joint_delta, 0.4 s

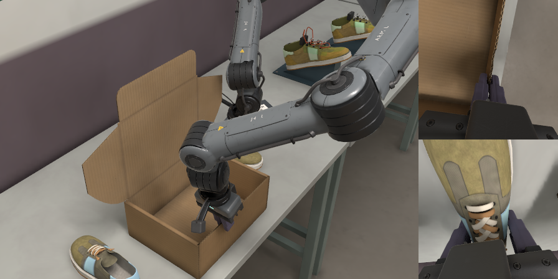R joints 65 -2 -126 73 -58 -38 17, 430 -35 41, 38 -18 -91, 43 90 0, 60. L joints 57 54 -88 75 -66 6 -18, 416 364 107, -18 -25 -95, -81 59 0, 7. Torso joints 582. Base. Camera 437 1156 930, 2 -81 -59, -100 -2 0

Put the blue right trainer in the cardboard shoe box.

R518515514549467485528490 L500500500500500500500497 B500500500
